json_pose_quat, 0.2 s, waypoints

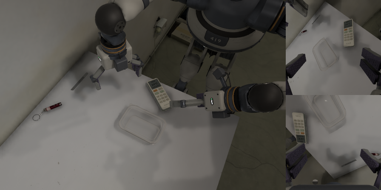R 480 -213 183, 0 -1 -100, 83 -55 0, 120. L 441 3 161, -1 -71 -70, -71 49 -50, 120. Camera 805 33 743, -48 -23 -85, -47 88 2
{"right": {"position": [0.480, -0.213, 0.183], "rotation": [0.002, 0.881, 0.474, -0.003], "gripper": 0.120}, "left": {"position": [0.441, 0.003, 0.161], "rotation": [0.153, 0.356, -0.850, 0.356], "gripper": 0.120}}

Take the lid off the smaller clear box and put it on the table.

{"right": {"position": [0.493, -0.180, 0.164], "rotation": [0.002, 0.831, 0.556, -0.003]}, "left": {"position": [0.462, 0.001, 0.137], "rotation": [0.209, 0.406, -0.790, 0.409]}}
